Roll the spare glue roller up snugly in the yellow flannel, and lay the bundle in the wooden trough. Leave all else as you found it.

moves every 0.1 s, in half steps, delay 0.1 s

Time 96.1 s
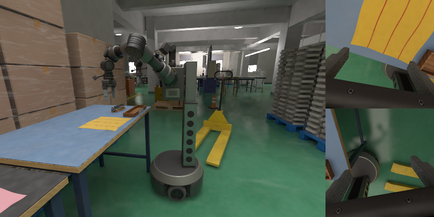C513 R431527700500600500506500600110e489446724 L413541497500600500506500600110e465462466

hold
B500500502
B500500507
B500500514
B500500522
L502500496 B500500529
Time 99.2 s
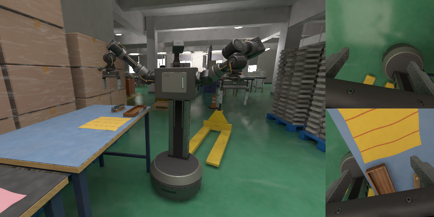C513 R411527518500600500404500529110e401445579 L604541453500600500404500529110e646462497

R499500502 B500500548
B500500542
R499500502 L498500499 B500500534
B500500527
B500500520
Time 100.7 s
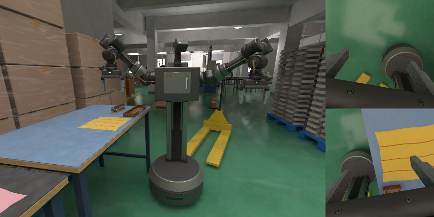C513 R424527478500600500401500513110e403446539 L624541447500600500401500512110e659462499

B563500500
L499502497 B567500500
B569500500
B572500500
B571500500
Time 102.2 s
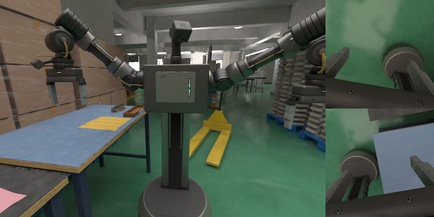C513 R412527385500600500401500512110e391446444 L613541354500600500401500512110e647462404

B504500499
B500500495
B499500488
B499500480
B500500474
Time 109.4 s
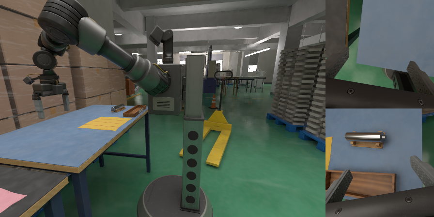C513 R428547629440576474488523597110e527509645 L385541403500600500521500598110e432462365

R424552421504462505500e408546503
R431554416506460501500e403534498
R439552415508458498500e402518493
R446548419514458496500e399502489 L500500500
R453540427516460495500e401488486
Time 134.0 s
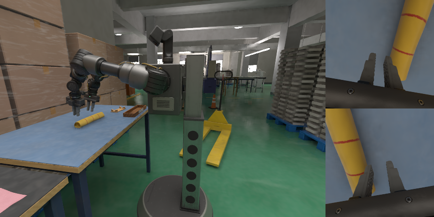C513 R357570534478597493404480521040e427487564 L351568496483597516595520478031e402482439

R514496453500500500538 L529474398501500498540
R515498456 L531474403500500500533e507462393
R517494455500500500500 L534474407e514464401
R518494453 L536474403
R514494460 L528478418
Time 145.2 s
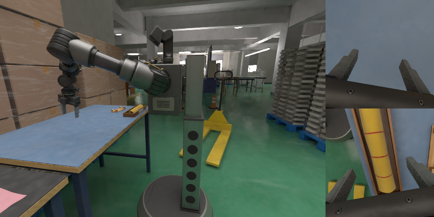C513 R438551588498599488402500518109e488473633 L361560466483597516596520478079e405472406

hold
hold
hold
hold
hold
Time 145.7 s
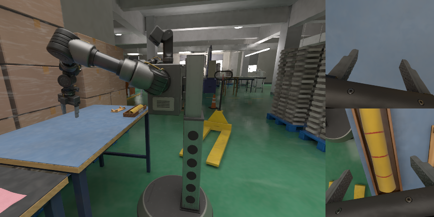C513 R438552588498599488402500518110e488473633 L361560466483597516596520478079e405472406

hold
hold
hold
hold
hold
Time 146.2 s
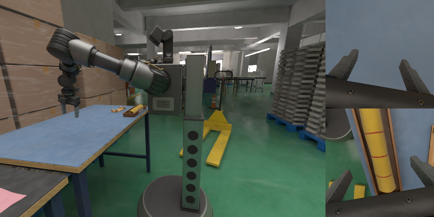C513 R438552588498599488402500518110e488473633 L361560466483597516596520478079e405472406

done
